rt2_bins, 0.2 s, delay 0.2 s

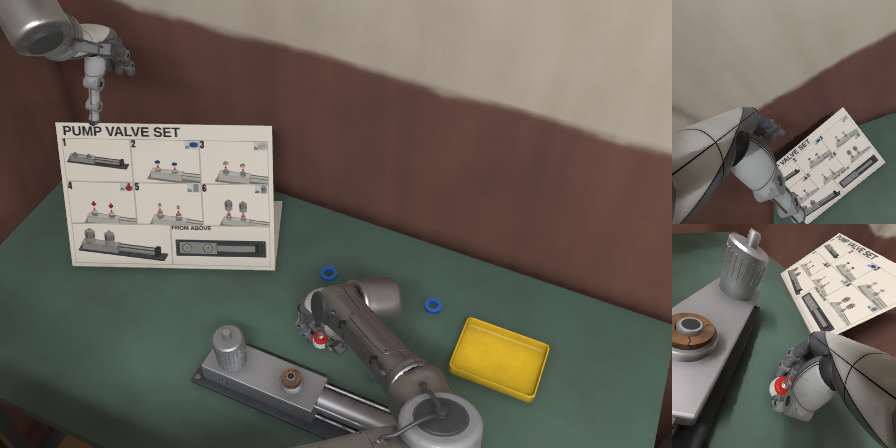R 580 -381 17, -1 0 -100, 53 85 0, 23, tips 15 29 134, 26 67 135, 7 69 135, -12 47 60. L 695 -45 480, 0 0 -100, -100 0 0, 104, tips 9 10 133, 25 -112 135, 6 -113 135, -11 -113 131. Camera -149 -529 1227, 64 10 -76, 15 -99 -1

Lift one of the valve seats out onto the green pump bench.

0 128 128 128 128 128 128 236 128 128 128 128 127 128 128 128 128 128 128 128 128 128 128 128 128 128 0 128 128 128 128 128 128 128 128 128 128 128 128
